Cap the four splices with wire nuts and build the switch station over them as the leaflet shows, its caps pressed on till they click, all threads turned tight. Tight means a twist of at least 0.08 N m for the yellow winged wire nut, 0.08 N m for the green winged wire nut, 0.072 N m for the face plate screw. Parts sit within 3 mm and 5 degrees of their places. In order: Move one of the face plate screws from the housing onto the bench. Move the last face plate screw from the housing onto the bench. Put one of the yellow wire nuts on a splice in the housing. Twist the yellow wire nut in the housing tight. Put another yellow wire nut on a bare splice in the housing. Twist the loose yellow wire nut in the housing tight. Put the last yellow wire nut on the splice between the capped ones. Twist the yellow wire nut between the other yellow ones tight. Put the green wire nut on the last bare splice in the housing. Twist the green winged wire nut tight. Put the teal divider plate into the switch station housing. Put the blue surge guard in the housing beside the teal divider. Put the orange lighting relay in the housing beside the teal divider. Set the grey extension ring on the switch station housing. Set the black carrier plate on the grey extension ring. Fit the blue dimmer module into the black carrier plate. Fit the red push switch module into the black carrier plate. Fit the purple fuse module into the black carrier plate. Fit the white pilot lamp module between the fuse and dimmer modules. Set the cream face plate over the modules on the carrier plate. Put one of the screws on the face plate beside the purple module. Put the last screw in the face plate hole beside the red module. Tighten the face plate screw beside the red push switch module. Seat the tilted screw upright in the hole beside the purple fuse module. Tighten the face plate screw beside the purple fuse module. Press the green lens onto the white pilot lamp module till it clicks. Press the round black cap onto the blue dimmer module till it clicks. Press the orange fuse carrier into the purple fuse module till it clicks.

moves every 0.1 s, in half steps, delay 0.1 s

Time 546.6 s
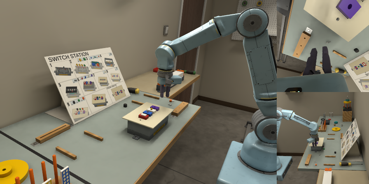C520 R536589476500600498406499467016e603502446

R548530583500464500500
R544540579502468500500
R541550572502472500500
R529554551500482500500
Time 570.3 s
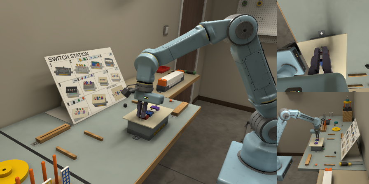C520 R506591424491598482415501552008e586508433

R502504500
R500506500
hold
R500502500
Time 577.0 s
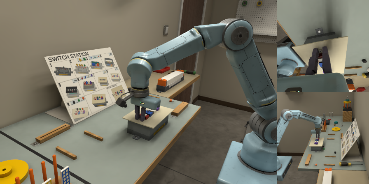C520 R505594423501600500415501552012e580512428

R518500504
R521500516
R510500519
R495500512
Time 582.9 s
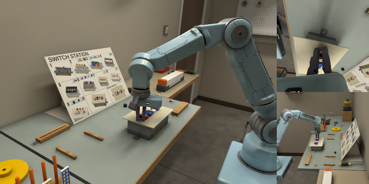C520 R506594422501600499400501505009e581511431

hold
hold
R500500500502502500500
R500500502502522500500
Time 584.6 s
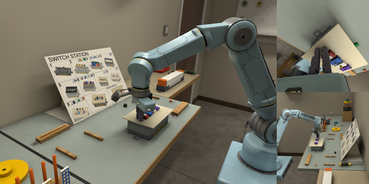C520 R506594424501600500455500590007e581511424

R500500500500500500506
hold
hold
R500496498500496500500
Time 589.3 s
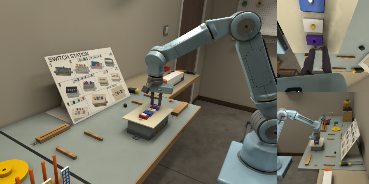C520 R522591458500600500404500526021e594504440

R491454507500492500500
R476446518500472500500
R461450530500452500500
R452480539500438500500
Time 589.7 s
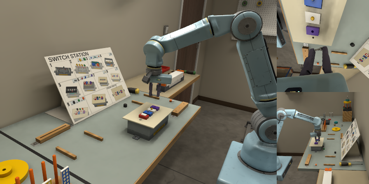C520 R517580462500600500400500506021e593505442

R450516539500434500500
R456552534500444500500e454534540
R467572525502460500500e458532536
R483572514502478500500
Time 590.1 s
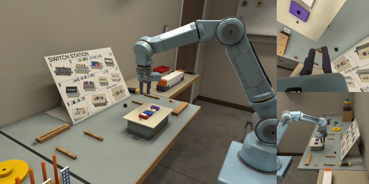C520 R508589469500600500406500466021e583512450

R493556505
R500530500
R500510500
hold
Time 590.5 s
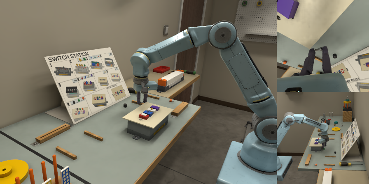C520 R507596469500600500407500463021e581514451

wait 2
R502502498
R507504495
hold
R502500496
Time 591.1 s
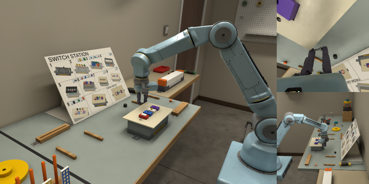C520 R508597469500600500407500463021e581514451

R502500496498500500500
hold
R502500498
hold
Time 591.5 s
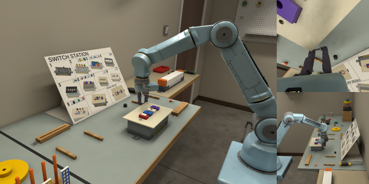C520 R508597468500600499407500463021e581513451

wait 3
R502500498
hold
R504500498
hold
R502500498
hold
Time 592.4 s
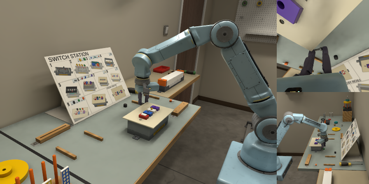C520 R508597468500600499407500463021e582513451

hold
R498500504
R497500512
R500500518
R504500519
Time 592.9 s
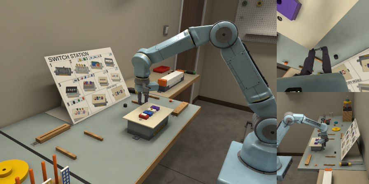C520 R508597470500600499407500463021e581514452

R508500519
R514498523
R528494525500492500500
R546494523500484500500
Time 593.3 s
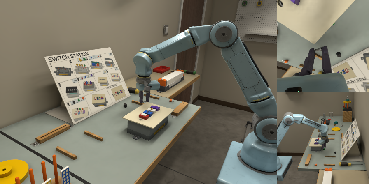C520 R512596475500600499408500461021e584512454

R568504527500474500500
R583518534500464500500
R589532539500462500500
R585540535500464500500
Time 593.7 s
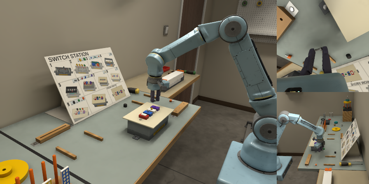C520 R528600482499600499420499440021e594507456

R566542525500474500500
R544538518500484500500
R521524510500492498500
R506508503
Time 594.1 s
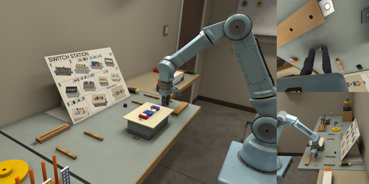C520 R539608487500600499429499430021e598507459

hold
R500500500
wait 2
R500506500
R500514500502500500500
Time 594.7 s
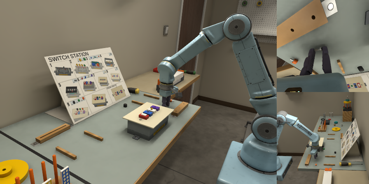C520 R539608487500600499429500430021e598507459

R500516500
R500514500502500500510
R500508500502500500507
hold
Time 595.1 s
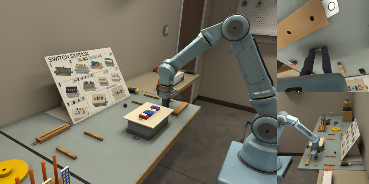C520 R539611487500600501429500430025e596508459

hold
hold
R498492500
R498480500
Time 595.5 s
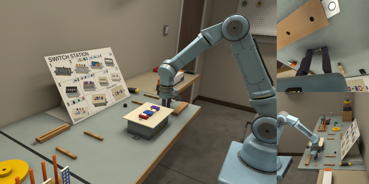C520 R539611486500600501429501429028e596507459

R498468500
R500466498500504500488
R500478500498520500500
R500492502500540502500
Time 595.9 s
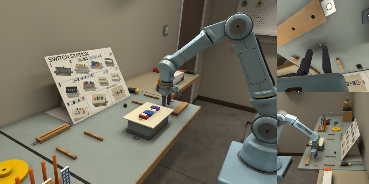C520 R538604486500600501427501432026e599506457

R500500502500560502500
R500500500500576500500
R500500502500582500500
R500502502500584500500
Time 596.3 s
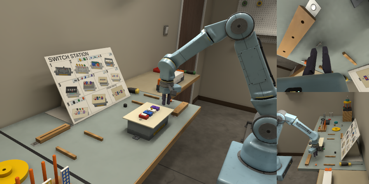C520 R538604487500600501404500473016e597506454

R500502502500582502500
R498502502500580502500
R500502500500568500500
R500502502500552500500
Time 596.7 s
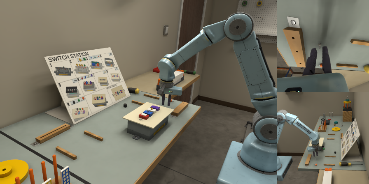C520 R538604487499600501406499533016e595506451

R500502502500528500500
hold
hold
hold
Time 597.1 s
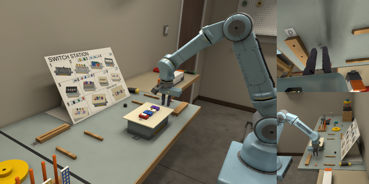C520 R538605487500600501413499549016e595506451

hold
R500512500498506500500
R500524500498514500500
R500530500500516500500
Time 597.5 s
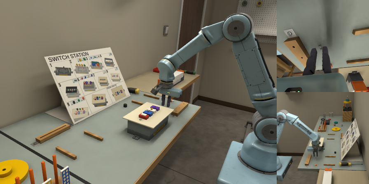C520 R538607487500600500415500553016e593507451

R502528498500514500500
R504516498500510500500
R504506498498504500484
R502502498
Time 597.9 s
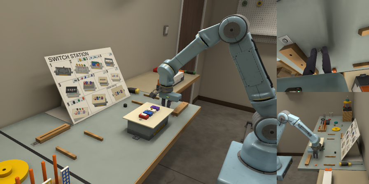C520 R539611487500600500420500559014e591508452

R502502498500500500500
hold
R500502500
hold
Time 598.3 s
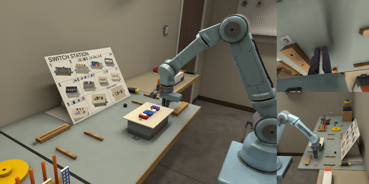C520 R539611487500600500420500560008e592508452

R500500500
R500492500
R500480500
R500458498500498500500
R502436496500494500500
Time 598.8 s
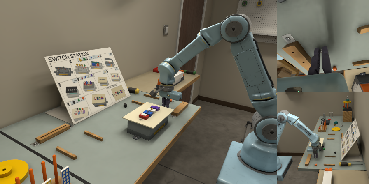C520 R539606487500600500419500559008e594506450

R511416487496478496500
R520408478493458491500
R527420471489438489500
R529442467485424488500
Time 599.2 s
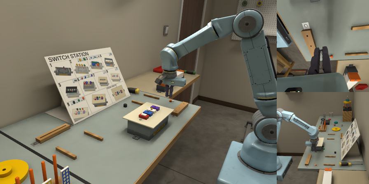C520 R543588482505600496406506533008e604501447

R530464465481418488500
R532482465481418490500
R532496465477418492500
R532508465475418493500
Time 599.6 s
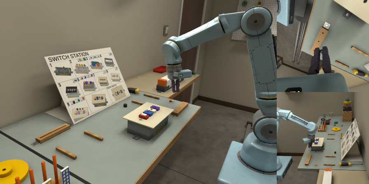C520 R550583475517598489405513471008e608500446

R529526467472420495500
R531544467472424495500
R527568469474434497500
R523588474476446498500
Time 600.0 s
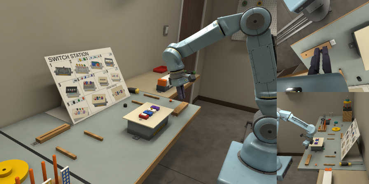C520 R556593468529594482436505423008e605501448

R514586483486470499500
R507570493496488502500
R502536496500498502500
R500512500
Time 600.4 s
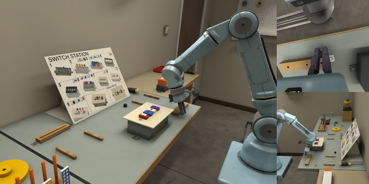C520 R558607465532593480448500415008e598505452

hold
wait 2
R496500504
R489500507
R489494507505500509500
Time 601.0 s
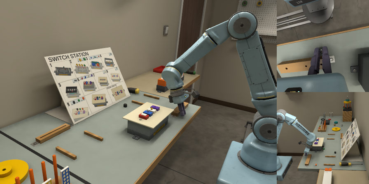C520 R558607466531593480447500415008e598505453

R493490505512500517500
R491486505514500523500
R491488505514500523500
R489490507514500523500
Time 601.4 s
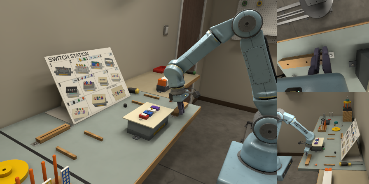C520 R556605467520597487447499415008e604502449

R489492507514500523500
R489492507514500521500
R489494507514500521500
R494496503
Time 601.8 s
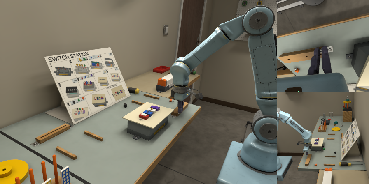C520 R554604468504600497447499415008e610499445

R498496502504500504500
R502492498
R505482494500498502500
R495468489500484500500
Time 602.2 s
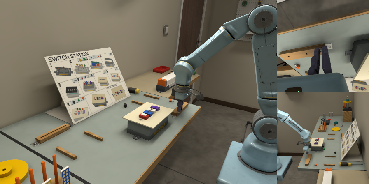C520 R554602468499600500447500415008e613498443

R479458488500468500500
R464458482500446498500
R456464478500426500500
R450470477500418500500
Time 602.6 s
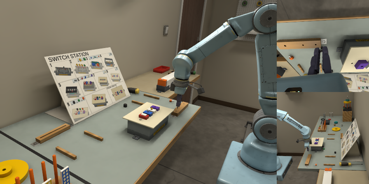C520 R549594465500600500476500403008e613498442

R450474477500416500500
R452480477500414500500
R452482475500414500500
R450484477500414500500
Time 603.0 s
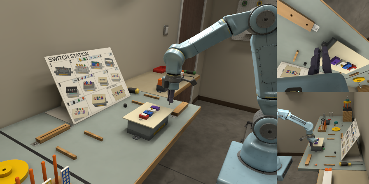C520 R538588460500600500539500408008e608500444

R452488477500420500500
R460498480500434500500e474512522
R468506483500450500500
R481508492500474502500
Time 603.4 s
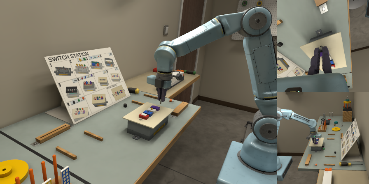C520 R528587455500600500581500442008e602502448

R492502497500492502500
R500500500
hold
hold
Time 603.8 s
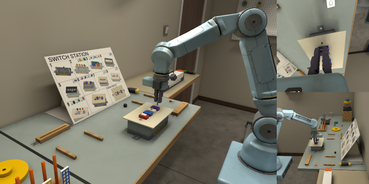C520 R527587454499600500585501448008e602502448

hold
R502504502502500496500
R502508502505500494500
R502510500504500496500
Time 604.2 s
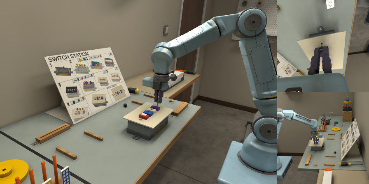C520 R527588454501600501585500448008e601503448

R502508500
hold
hold
hold
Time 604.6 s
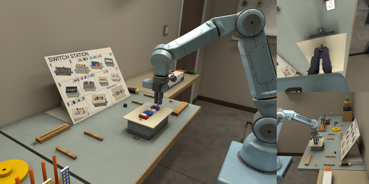C520 R527589454502600502585500448008e600503448

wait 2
R500502500
R500506500
R498506500
R498504498
R500504498
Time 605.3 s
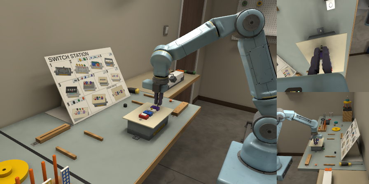C520 R527590454502600502585500448008e600503448

R500504500
R500504500
R500504500
R500506500
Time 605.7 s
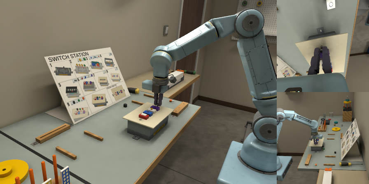C520 R527591454502600502585500448008e599503448

R500506500
hold
hold
hold
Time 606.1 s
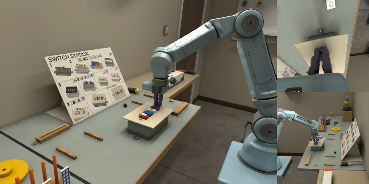C520 R527592454502600502585500448008e599503448

hold
hold
R500506500
R500512500500500498510
R500510500500500498505
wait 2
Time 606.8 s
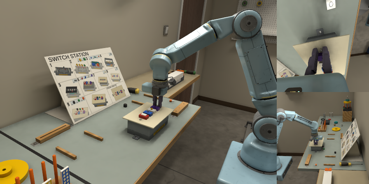C520 R527594454503600502585499448013e598504449

R500500500500500502500
R502498500498500504500
R506498501495502506500
hold
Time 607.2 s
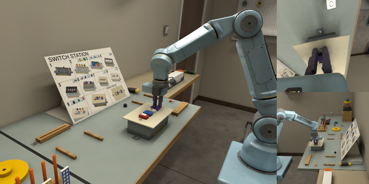C520 R527593454501600501585500448013e600503449

R502500500498500502500
hold
hold
hold
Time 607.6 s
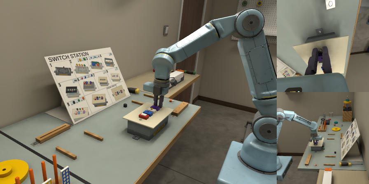C520 R528593454499600500585500447013e600503449

R500502504
R499502508498498502497
hold
hold
R498500504
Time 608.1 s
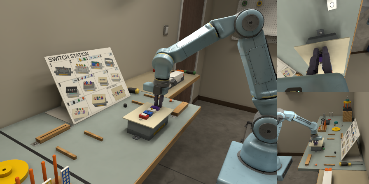C520 R528594455498600499585501448010e600503450

R495500508
R488500499
R483500486
R490500481
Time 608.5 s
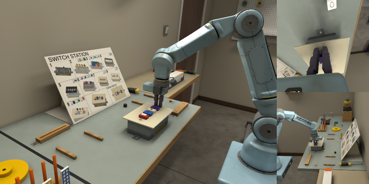C520 R527594455499600498585500448010e599504450

R504500484
R518500504
R518500518
R508500521
